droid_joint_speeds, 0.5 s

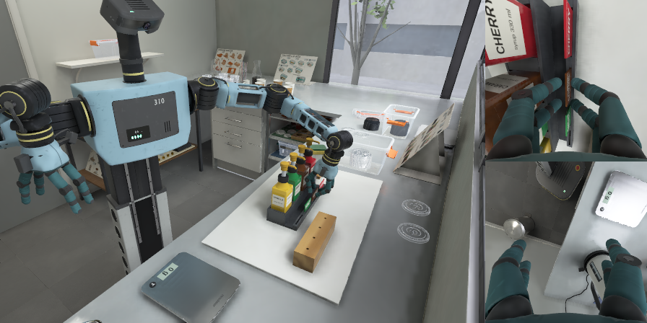R joints 105 93 -77 141 113 -108 18, 280 -300 303, 0 0 -100, 83 56 0, 112, tips 19 -66 131, 19 66 131, -19 66 131, -19 -66 131. L joints 70 72 -87 74 -87 87 18, 414 489 66, -25 -8 -97, 92 28 -26, 12, tips 19 14 131, 19 -14 131, -19 -14 131, -19 14 131. Torso joints 821. Base. Camera 956 -350 667, -67 59 -45, 66 76 0

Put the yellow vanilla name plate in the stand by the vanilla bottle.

[0.00, -0.01, 0.00, 0.00, 0.00, 0.00, 0.00, 0.00, 0.000, 0.000, 0.000, 0.000, 0.000, 0.000, 0.000, 0.000, 0.000, 0.000, 0.000, 0.000, 0.18, 0.12, 0.15, -0.25, -0.08, 0.19, -0.34, 0.85, 0.000, 0.003, 0.000, 0.000, -0.006, 0.000, 0.000, -0.003, 0.000, 0.000, 0.002, 0.000, 0.000, 0.000, 0.000, 0.000]
